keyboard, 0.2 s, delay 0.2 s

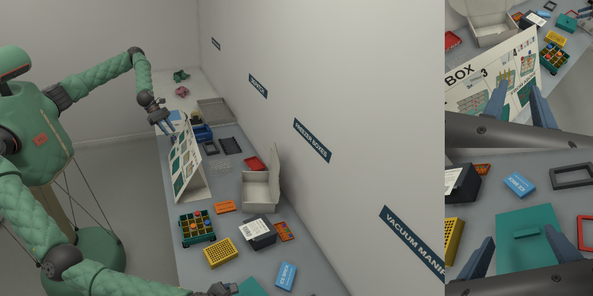R 61 933 434, 62 63 47, 60 1 -80, 76. L -267 723 1146, 60 64 -48, -63 0 -78, 33. Base. Camera 1042, 0 59 81, 100 0 0

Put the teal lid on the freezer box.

-
